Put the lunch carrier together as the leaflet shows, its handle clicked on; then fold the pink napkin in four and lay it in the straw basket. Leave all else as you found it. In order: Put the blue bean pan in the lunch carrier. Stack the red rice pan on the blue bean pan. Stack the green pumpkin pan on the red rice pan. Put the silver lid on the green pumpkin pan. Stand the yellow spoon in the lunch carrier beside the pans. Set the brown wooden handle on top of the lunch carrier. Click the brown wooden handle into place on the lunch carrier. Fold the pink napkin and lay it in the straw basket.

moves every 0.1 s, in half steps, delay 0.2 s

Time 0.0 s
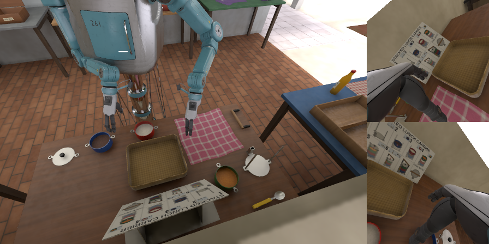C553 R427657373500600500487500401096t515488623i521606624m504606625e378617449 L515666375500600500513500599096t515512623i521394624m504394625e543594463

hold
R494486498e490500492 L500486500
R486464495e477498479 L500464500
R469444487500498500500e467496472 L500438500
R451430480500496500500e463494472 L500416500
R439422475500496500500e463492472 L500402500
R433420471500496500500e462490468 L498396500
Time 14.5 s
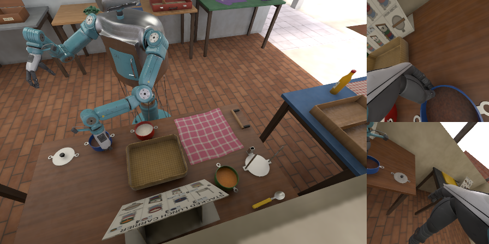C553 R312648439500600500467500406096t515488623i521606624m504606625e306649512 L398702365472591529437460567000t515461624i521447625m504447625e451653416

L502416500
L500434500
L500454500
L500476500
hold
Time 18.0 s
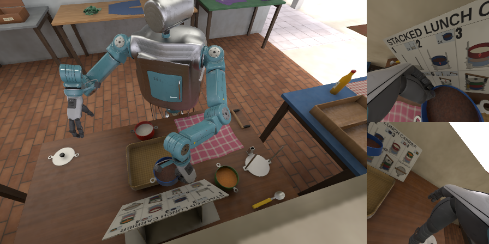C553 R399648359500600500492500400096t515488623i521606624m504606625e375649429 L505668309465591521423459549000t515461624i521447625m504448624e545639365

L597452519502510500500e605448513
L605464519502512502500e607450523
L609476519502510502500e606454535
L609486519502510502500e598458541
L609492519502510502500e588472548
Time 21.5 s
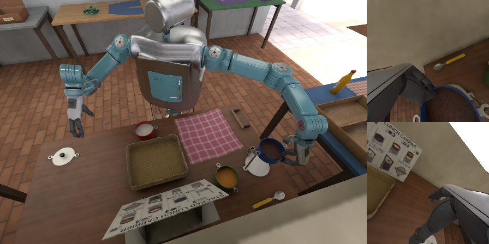C553 R399647359500600500492500400096t515488623i521606624m504606625e375649428 L620671330475592532443460572000t515461624i521447625m504447624e614614405

hold
hold
hold
L498496500
hold
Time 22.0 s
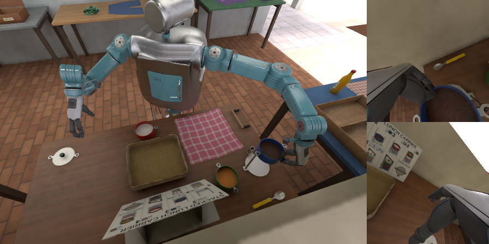C553 R399647359500600500492500400096t515488623i521606624m504606625e375649428 L620671330475592531443460572000t515461624i521447625m504447624e614614405

Lt500488496i499507497m501507496
hold
hold
L500506502502500502500
L500514502504502502500
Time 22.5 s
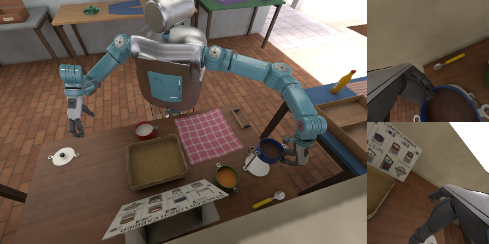C553 R399647359500600500492500400096t515488623i521606624m504606625e375649428 L620671330475592531443460572000t515462624i521447625m505448624e614614405

L500518500
L500518500
hold
hold
L500498500
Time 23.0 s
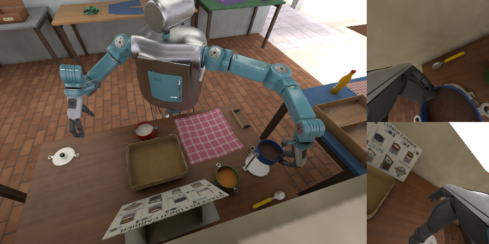C553 R399648359500600500492500400096t515488623i521606624m504606625e375649428 L620675330475591533444459572000t515462624i521447625m505448624e614615404

hold
hold
L500520500
L500544500
L500564500
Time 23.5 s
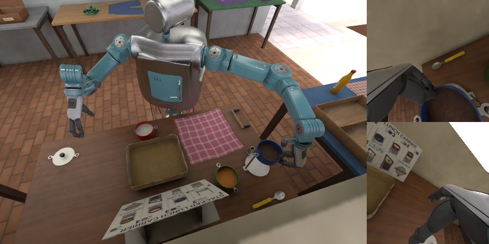C553 R399647359500600500492500400096t515488623i521606624m504606625e375649428 L620675330475591533444459572000t515462624i521447625m505448624e614615404

L500572500502502502500
L500578500
L500576500
L500566500
L500554500502502500500
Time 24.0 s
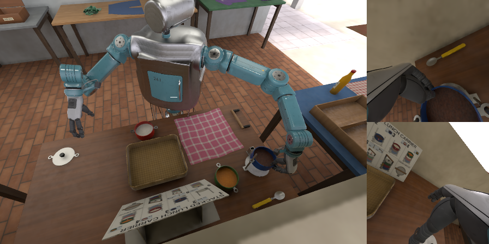C553 R399648359500600500492500400096t515488623i521606624m504606625e375649428 L620694330475591534445458572000t515462624i521447625m505448624e612620402

L500538500
L500524500e494504492
L500510502
hold
Lt501486495m500506497
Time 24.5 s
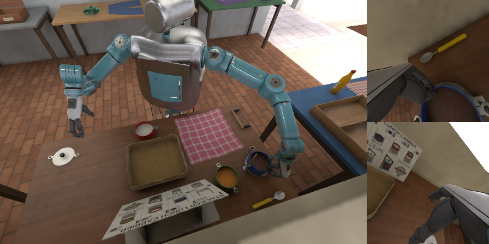C553 R399648359500600500492500400096t515488623i521606624m504606625e375649428 L620705330475590535446457572000t515462624i521447625m505448624e610625398

hold
hold
L500500500500500500500t500493498i500503499m500503499
L500498500t500501500i500501500m500501500
Li500499500m500499500
L500496500t500501500i500498500m500498500
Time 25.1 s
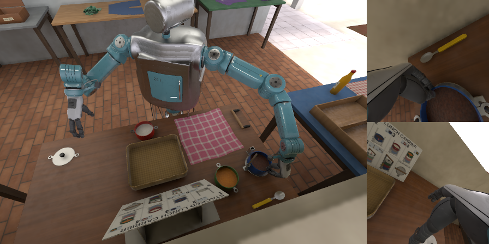C553 R399647359500600500492500400096t515488623i521606624m504606625e375649428 L620705330475591534445458572000t515462624i521447625m505448624e610624398

Lt500501500i500498500m500497500
L500494500t500502500i500497500m500496500
L500476500t500508500i500491500m500490501
L500454500i500490500m500490501
L500430500
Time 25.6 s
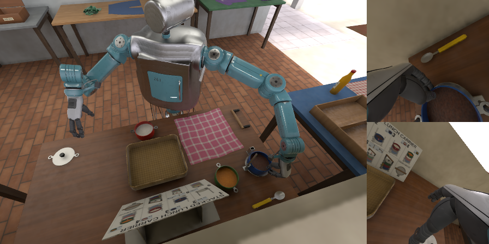C553 R399648359500600500492500400096t515488623i521606624m504606625e375649428 L620704330475590535445457572006t515465625i521443625m505444624e610624398

L500412500m499496501
L500400500
L500398500
L500402500
L500410500
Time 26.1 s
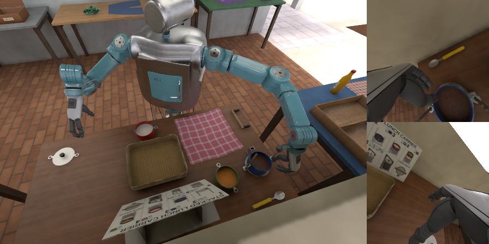C553 R399648359500600500492500400096t515488623i521606624m504606625e375649428 L620682330475591534445458572022t515472624i521434625m504435625e613618403

L500428500
L500450500
L498476500500500500500
hold
L500500500
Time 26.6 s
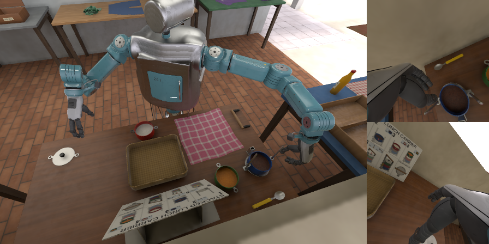C553 R399648359500600500492500400096t515488623i521606624m504606625e375649428 L620663330475591534445458572023t515472625i521434625m504434626e614614404

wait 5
L500500498
hold
hold
hold
R489492511500502500500e483486515 L486482507500506500500
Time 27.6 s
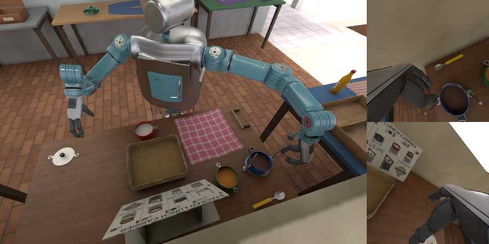C553 R399648359500600500492500400096t515488623i521606624m504606625e375649428 L620663330475591534445458572023t515472625i521434625m504434626e614614403

R473484521500504500500e465472530 L469464514500514500500
R452486538500508500500e445460559 L439460523500526500500
R438496551500512500500e434454587 L412468534500538500500
R431506557500514500500e445464599 L398478539500544500500
R431508559500512498500 L394486543502546502500
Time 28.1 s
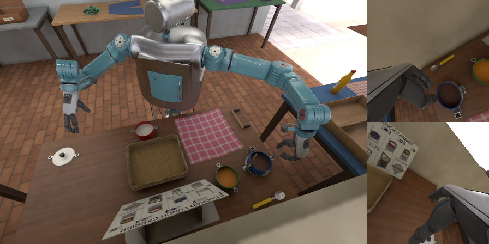C553 R392645365500600500488500401096t515488623i521606624m504606625e368644435 L611657333481591537456458579023t515472625i521434625m504434626e615612406

R435510557500512498500 L392492541502548502500
R438510551500510500500 L390496541502548502500
R452506538500508502500 L390498541500546502500
R467504526500506502500 L390500543500546502500
R485502513 L392500543502548502500
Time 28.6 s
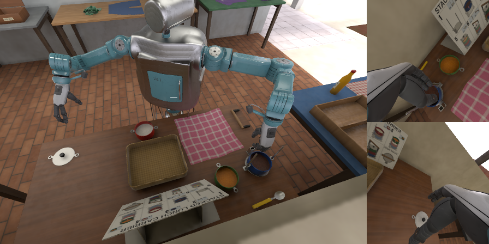C553 R375647380500600500477500403096t515488623i521606624m504606625e357637460 L583654344498591542493458590023t515472625i521434625m504434626e616610410

R494502504 L392500541502548502500
L390500541502548502500
L390500543500546502500e473512447
L392500543500546502500e467510442
L394500543500546502500
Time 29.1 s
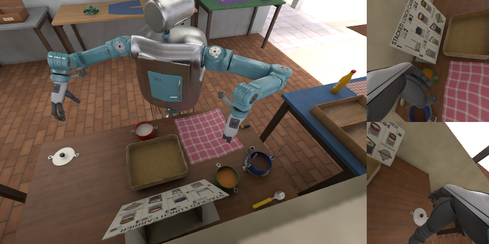C553 R372648382500600500475500403096t515488623i521606624m504606625e357635466 L555654356516591539532458585023t515472625i521434625m504434626e613613402

R500500500 L392502545502546502500
L392500545502548502500
L392500545502548502500
L392500545500546502500
L394500543500546502500
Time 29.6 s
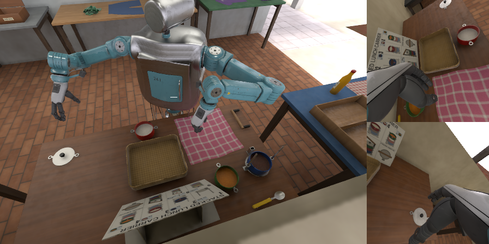C553 R372648382499600500475500403096t515488623i521606624m504606625e357635466 L527654367531591529565458563023t515472625i521434625m504434626e599617383

L394500545500546502500e393504439
L394500545500546502500
L394500545500546500500
L394500545500548500500
L394500545500548502500
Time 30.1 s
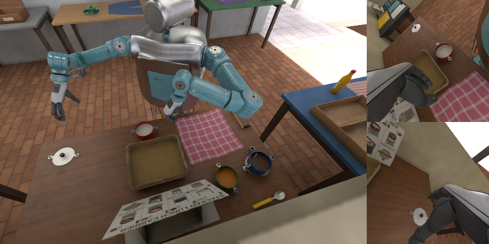C553 R372648382499600500475500403096t515488623i521606624m504606625e357635466 L499654379540591514586458530023t515472625i521434625m504434626e572620365

L394502547500546502500
L396502547500546502500
L398506545500546502500
L402512543500546502500
L406522541500542502500
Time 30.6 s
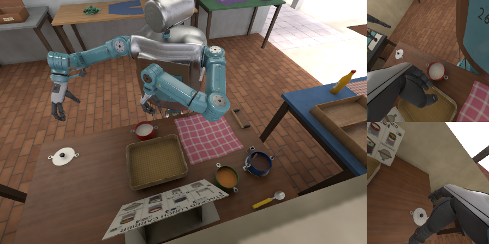C553 R372648382499600500475500403096t515488623i521606624m504606625e357635466 L471654390542591496590458490023t515472625i521434625m504434626e539620361

L412532538500540502500e417494526
L420544536500536502500e429474525
L429554531500532502500e441468525
L443564525500526502500e453494524
L453572518502522502500e461524524
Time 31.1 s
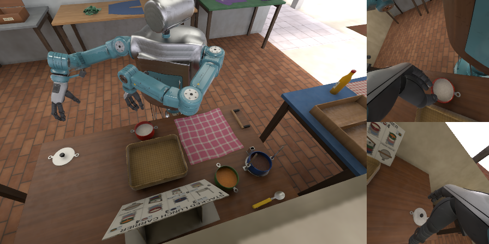C553 R371648382499600500475500403096t515488623i521606624m504606625e357635466 L447663400537591481581458458023t515472625i521434625m504434626e513618367

L465578514502516502500
L473578511500512502500
L482576509498508502500e489560521
L488574507500506502500e497574522
L494566502e503568522
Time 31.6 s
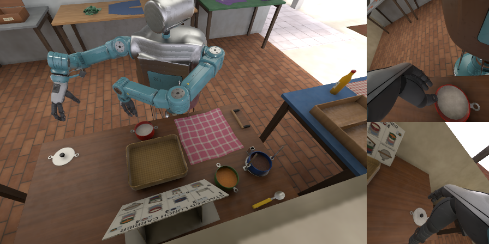C553 R372648382500600500475500403096t515488623i521606624m504606625e357635466 L436682404533591475573459445023t515472625i521434625m504434626e503623374

L498552500e503544516
L500528500e500522508
L500510500e500506502
hold
hold
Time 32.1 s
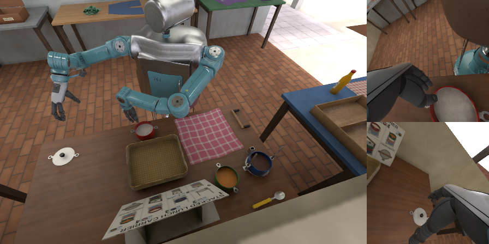C553 R372648382500600500475500403096t515488623i521606624m504606625e357635466 L435695405532591475572459444023t515472625i521434625m504434626e502637379

hold
hold
hold
R498500502
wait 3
L504518498e506520504
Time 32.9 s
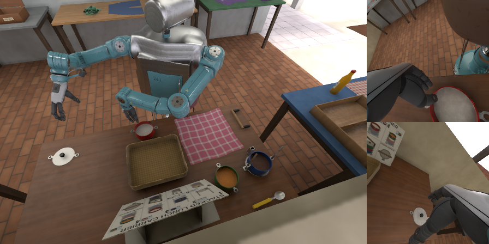C553 R371648383500600500475500403096t515488623i521606624m504606625e357635466 L435695405532591475572459444023t515472625i521434625m504434626e502637378

L508534498e512538509
L508544498e513540511
L504544498e509536514
R500502500 L502538500e507532516
L500526500e505524514
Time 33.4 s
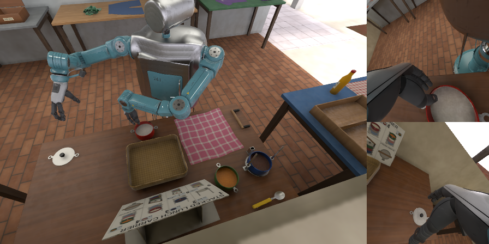C553 R371648382500600500475500403096t515488623i521606624m504606625e357635466 L436701404532591475572459444023t515472625i521434625m504434626e504642380

L500512500e502514508
hold
hold
Lt500496500i500503500m500503500
Lt500494500i500505500m500506500
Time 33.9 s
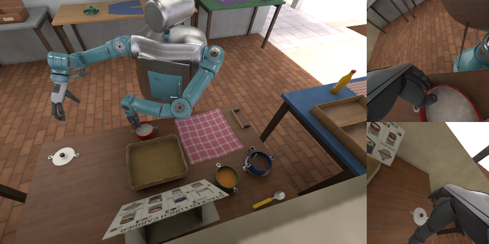C553 R371648382500600500475500403096t515488623i521606624m504606625e357635467 L436707404532591475572459444023t515472625i521434625m504434626e505648383

Lt500494500i500505500
Lt500495500i500505500m500506500
Lt500495500i500505500m500506500
Lt500495500i500506500m500506500
Lt500495500i500506500m500506500
Lt500495500i500506500m500501500
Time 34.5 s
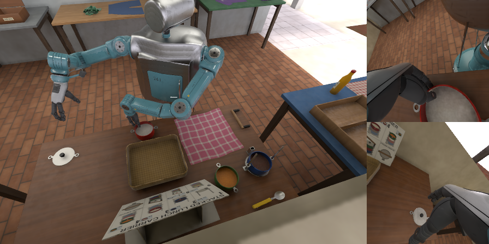C553 R371648382500600500475500403096t515488623i521606624m504606625e357635467 L436707404532591475572459444007t516464625i521441626m504443626e505648383

Lt500497499i500503499m500502499
Lt500491497i500505498m500503498
Lt501486494i499508496m501505497
Lt501485494i499509496
hold
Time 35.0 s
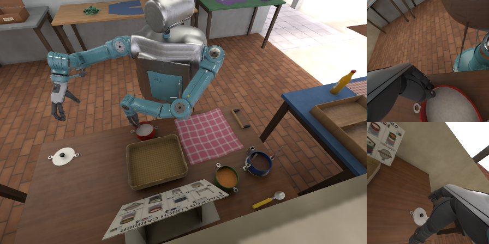C553 R371648382500600500475500403096t515488623i521606624m504606625e357635467 L436707404532591475572459444000t515461625i521446626m504446626e505648383

Lm500505498
hold
hold
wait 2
L498474502
L498446502
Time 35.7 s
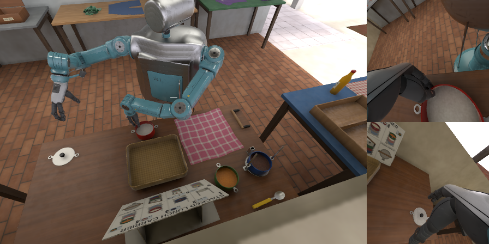C553 R371648382500600500475500403096t515488623i521606624m504606625e357635467 L436707404532592475572460444000t515460624i521446625m504447625e505648383

L500418500
L504400500e495452476
L512390497e498424464
L520390493e504400458
L533394488e518390455
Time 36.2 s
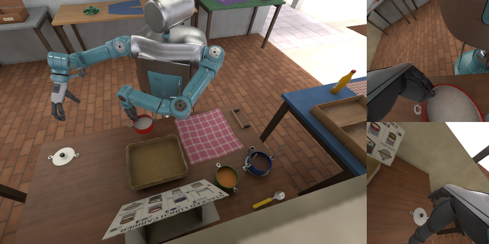C553 R371648382500600500475500403096t515488623i521606624m504606625e357635466 L437689404531592475572460444000t515460624i521446625m504447625e505641379

L547400484e532392458
L563412479e552426461
L575424474e562460467
L587442470e575478468
L594456465500498498500
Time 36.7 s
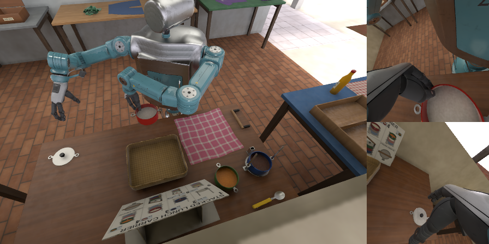C553 R371648382500600500475500403096t515488623i521606624m504606625e357635466 L449663400531592475572460444000t515460624i521446625m504447625e512617368

L602472463
L604482463
L606492463
L604498463500498498500
L606500463
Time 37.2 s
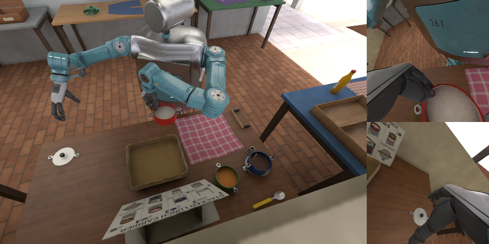C553 R371648382500600500475500403096t515488623i521606624m504606625e357635466 L475654391531592475573460444000t515460624i521446625m504447625e537614360

L606500463
L606500463500498496500e618498528
L604500463e618496538
L604498463e608498547
R500500500 L604498465e603500555
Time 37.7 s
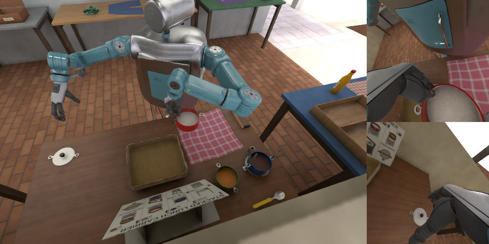C553 R371648382500600500475500403096t515488623i521606624m504606625e357635467 L503654381532592476573460445000t515460624i521446625m504447625e568615364

L604498463498498498500e599496565
L604498463e594492574
L604498465
L604498465
L604498463500498496500
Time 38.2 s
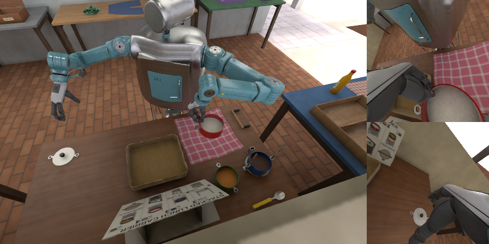C553 R371648382500600500475500403096t515488623i521606624m504606625e357635466 L531654372532592476574460446000t515460624i521446625m504447625e597615380

L604498463
L602498465
L602498465
L600498465498498498500
L598500465
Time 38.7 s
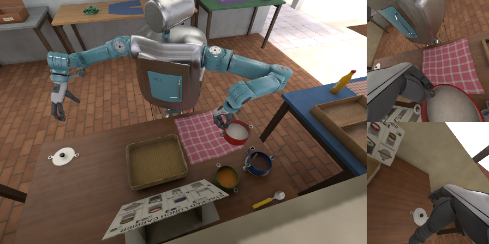C553 R371648382500600500475500403096t515488623i521606624m504606625e357635466 L559654362533592476574460447000t515460624i521446625m504447625e612612400

L595500467t502487495i500509496
L591502468
L587504468
L581508472500498498500
L563512477
